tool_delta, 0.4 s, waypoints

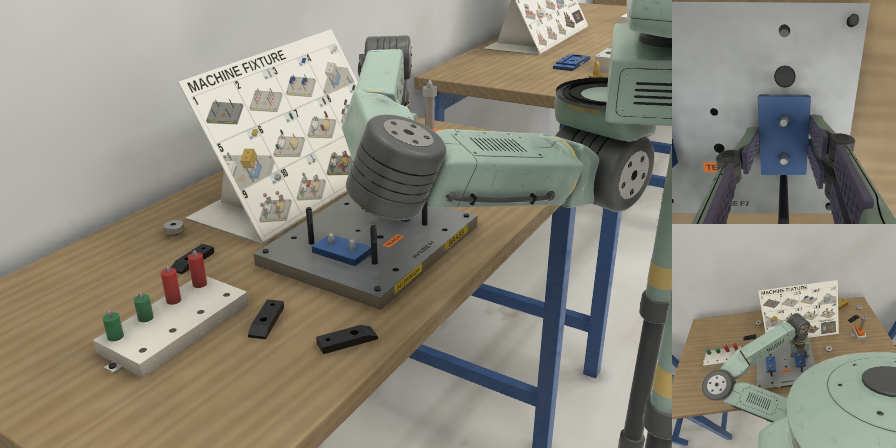R 66 529 1116, 0 100 0, 60 0 80, 48. Base. Camera 581, -3 45 89, 100 6 0

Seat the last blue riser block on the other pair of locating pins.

R500500509500500500492 B500500500
